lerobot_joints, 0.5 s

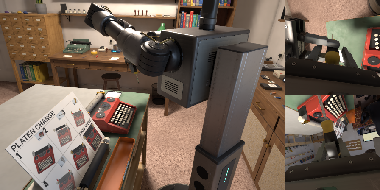R joints 85 16 -89 56 -65 55 26, 580 -21 1076, -37 80 -47, -90 -43 0, 33. L joints 109 8 -115 91 -44 9 23, 582 -24 1068, 19 -37 -91, -39 82 -42, 56. Torso joints 804. Base. Camera -442 701 1472, 71 -55 -44, -61 -80 2
{"right_j1.pos": 85.2, "right_j2.pos": 16.1, "right_j3.pos": -88.6, "right_j4.pos": 56.1, "right_j5.pos": -64.7, "right_j6.pos": 54.9, "right_j7.pos": 26.0, "right_grip.pos": 30, "left_j1.pos": 108.9, "left_j2.pos": 8.4, "left_j3.pos": -114.8, "left_j4.pos": 91.4, "left_j5.pos": -44.1, "left_j6.pos": 8.7, "left_j7.pos": 23.4, "left_grip.pos": 51, "t1.pos": 803.6, "forward.pos": 0.0, "left.pos": 0.0, "turn_left.pos": 0.0}

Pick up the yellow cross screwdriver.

{"right_j1.pos": 85.2, "right_j2.pos": 16.1, "right_j3.pos": -88.6, "right_j4.pos": 56.2, "right_j5.pos": -64.7, "right_j6.pos": 54.9, "right_j7.pos": 26.0, "right_grip.pos": 0, "left_j1.pos": 108.8, "left_j2.pos": 8.3, "left_j3.pos": -114.7, "left_j4.pos": 91.2, "left_j5.pos": -44.1, "left_j6.pos": 8.9, "left_j7.pos": 23.3, "left_grip.pos": 0, "t1.pos": 803.6, "forward.pos": 0.0, "left.pos": 0.0, "turn_left.pos": 0.0}
